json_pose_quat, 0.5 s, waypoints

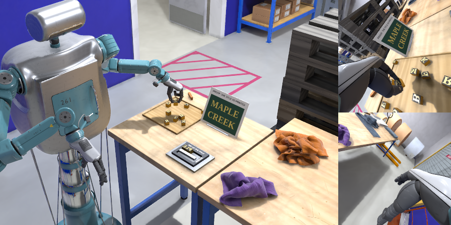R 448 -165 279, 0 0 -100, 100 0 0, 96, tips 15 -12 123, 21 106 124, 4 106 125. L 98 614 86, 0 0 -100, -68 -73 0, 9, tips 15 -29 124, 15 -63 125, 6 -44 67. Base. Camera 1453 -781 1274, -60 59 -54, 71 71 -1
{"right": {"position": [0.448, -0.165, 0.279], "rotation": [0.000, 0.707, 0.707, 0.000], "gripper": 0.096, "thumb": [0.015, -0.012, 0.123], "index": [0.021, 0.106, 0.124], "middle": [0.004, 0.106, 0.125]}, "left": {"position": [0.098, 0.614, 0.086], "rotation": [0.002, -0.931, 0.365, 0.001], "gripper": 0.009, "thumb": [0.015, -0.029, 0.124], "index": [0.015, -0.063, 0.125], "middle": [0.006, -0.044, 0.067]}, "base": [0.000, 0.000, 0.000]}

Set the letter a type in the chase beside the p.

{"right": {"position": [0.449, -0.165, 0.279]}, "left": {"position": [0.204, 0.550, 0.096], "rotation": [0.001, -0.967, 0.256, 0.001], "gripper": 0.000, "thumb": [0.016, -0.040, 0.121], "index": [0.017, -0.053, 0.122], "middle": [0.006, -0.044, 0.064]}, "base": [-0.001, 0.000, 0.000]}
